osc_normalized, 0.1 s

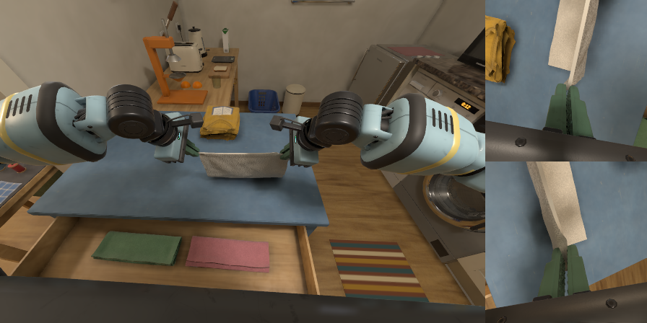R 531 -102 983, 43 24 -87, 90 -1 44, 6. L 521 163 991, 42 -24 -87, -90 -1 -44, 3. Base. Head 3 48. Camera 182 4 1333, 67 3 -74, 5 -100 0

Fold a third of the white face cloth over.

[-0.053, 0.001, -0.059, -0.002, 0.034, 0.000, 0.88, -0.055, 0.000, -0.064, -0.005, 0.036, 0.001, 0.89, 0.000, 0.000, 0.000, 0.000, 0.000]
